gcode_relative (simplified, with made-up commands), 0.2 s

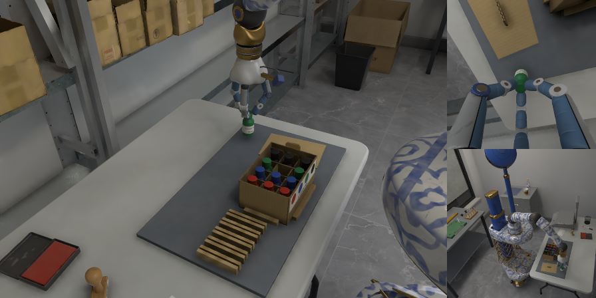R 625 -73 655, 1 0 -100, 55 84 0, 14, tips 0 -17 145, 12 7 144, -13 7 144. Base. Camera 90 579 1147, 56 -59 -59, -73 -68 -3

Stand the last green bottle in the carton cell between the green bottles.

G91 G1 X-14.0 Y8.7 Z20.4 A0.0 B0.0 C0.0 S0.0
M100 (index) 0.2 -0.1 1.0
